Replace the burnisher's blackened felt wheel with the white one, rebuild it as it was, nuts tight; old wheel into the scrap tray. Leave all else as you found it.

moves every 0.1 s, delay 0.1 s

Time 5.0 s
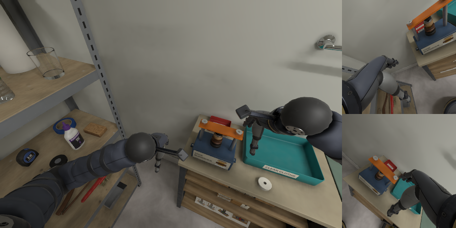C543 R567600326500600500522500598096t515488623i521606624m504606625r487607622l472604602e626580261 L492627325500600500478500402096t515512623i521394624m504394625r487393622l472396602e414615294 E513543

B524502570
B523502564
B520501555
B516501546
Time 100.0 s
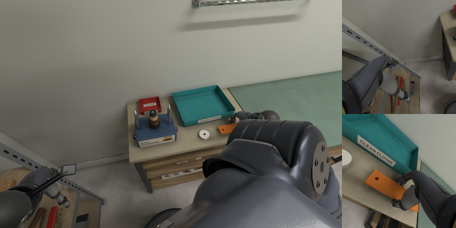C550 R590668365500600501478499598045t514516624i523576625m506576625r490543556l478542551e597612263 L416624277500600500568500427096t515512623i521394624m504394625r487393622l472396602e398613196 E457550

hold
Rt501514498i500493499m500493499
Rt500506500i500497500m500497500
Rt500499500i500501500m500501500
Rt500498500i500502500m500502500
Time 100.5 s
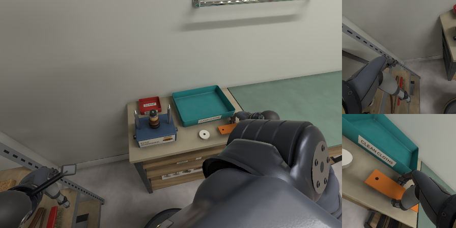C550 R590668365500600501477499597045t514515624i524576625m506576625r490543556l478542551e597612262 L416624277500600500568500427096t515512623i521394624m504394625r487393622l472396602e398613196 E457550

Rt500497500i500504500m500503500
Rt500496500i500504500m500504500
R500500500t500493500i500509500m500509500r500498504l500499503
Rt501495500i500507500r500499503
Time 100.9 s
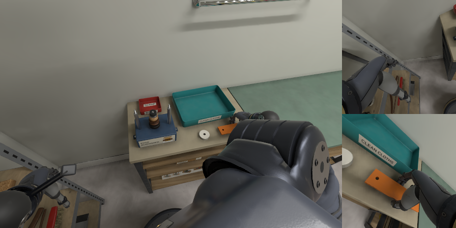C551 R590669364500600500477500597052t514512624i524579626m506579625r490543556l478542551e597612262 L416624277500600500568500427096t515512623i521394624m504394625r487393622l472396602e398613196 E457550

Rm500505500r500497504l501498506
Rr500499505
Rl500500503
Rr500500504l500500502
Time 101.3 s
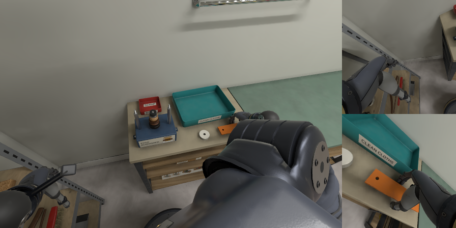C550 R590669364500600500477500597064t515507624i524586626m506586625r490540562l479539557e597612262 L416624277500600500568500427096t515512623i521394624m504394625r487393622l472396602e398613196 E457550

R500499500l500500502
R500495500r500500502
R500490500
R500489499
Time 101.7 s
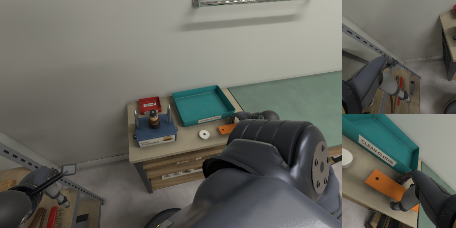C550 R590667364500600500477500597064t515507624i524586626m506586625r490540565l478539559e598612262 L416624277500600500568500427096t515512623i521394624m504394625r487393622l472396602e398613196 E457550

R500491500
R500495500
hold
R500500500
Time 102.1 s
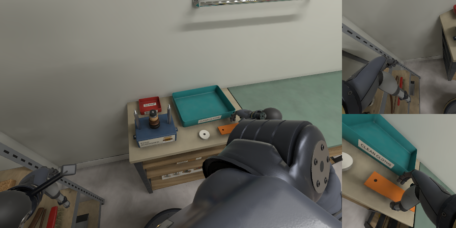C550 R590664364500600500477500597064t515507624i524586626m506586625r490540566l478539559e598611262 L416624277500600500568500427096t515512623i521394624m504394625r487393622l472396602e398613196 E457550

hold
R499499500t500503500i500497500m500497500
R495493500t500512500i500489500m500489500
R489485499t500513499i500494500m500494499r500500499
R477476498500502500500t500501500i500499500m500498500r500500501
